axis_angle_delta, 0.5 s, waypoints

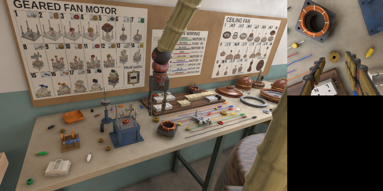R 530 294 64, -1 1 -100, -7 100 1, 50. Camera -174 368 459, 91 -1 -41, 1 -100 4

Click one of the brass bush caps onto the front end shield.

position: 0.3 -0.2 -3.8; rotation: -0.29 -0.64 0.71 1.2
